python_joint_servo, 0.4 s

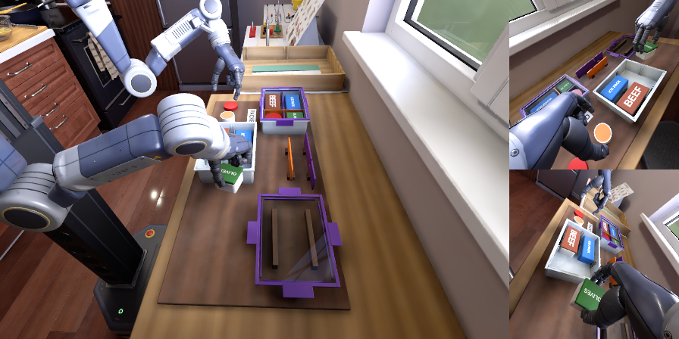R joints -6 16 0 94 32 -91 -57, 444 -61 114, 1 -1 -100, 34 94 0, 50, tips 15 14 124, 24 78 125, 6 79 125, -10 40 60, -21 40 54. L joints 36 18 -1 96 38 -110 -39, 398 287 134, -28 -26 -92, -88 45 14, 46, tips 15 -5 124, 15 -88 125, 6 -44 74, -10 -40 66, -21 -39 59. Torso joints 731. Base. Camera 528 -445 513, -4 70 -71, 100 3 -3
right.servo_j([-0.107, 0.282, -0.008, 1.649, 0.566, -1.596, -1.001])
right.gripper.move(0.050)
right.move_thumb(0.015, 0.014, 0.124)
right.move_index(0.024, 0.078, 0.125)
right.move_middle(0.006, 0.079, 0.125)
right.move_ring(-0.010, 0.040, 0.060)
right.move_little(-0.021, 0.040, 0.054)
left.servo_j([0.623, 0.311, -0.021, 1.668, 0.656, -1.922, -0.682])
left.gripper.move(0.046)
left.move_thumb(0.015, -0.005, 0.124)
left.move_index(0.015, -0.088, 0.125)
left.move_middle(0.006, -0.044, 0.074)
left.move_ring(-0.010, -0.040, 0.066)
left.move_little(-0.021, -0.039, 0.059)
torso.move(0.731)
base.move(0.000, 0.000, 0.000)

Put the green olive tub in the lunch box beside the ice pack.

right.servo_j([-0.205, 0.418, -0.095, 1.506, 0.632, -1.640, -1.080])
right.gripper.move(0.036)
right.move_thumb(0.016, 0.023, 0.123)
right.move_index(0.023, 0.074, 0.125)
right.move_middle(0.006, 0.074, 0.125)
right.move_ring(-0.010, 0.041, 0.057)
right.move_little(-0.021, 0.041, 0.052)
left.servo_j([0.695, 0.281, 0.089, 1.665, 0.713, -1.880, -0.563])
left.move_middle(0.006, -0.043, 0.075)
left.move_ring(-0.010, -0.040, 0.067)
left.move_little(-0.021, -0.039, 0.060)
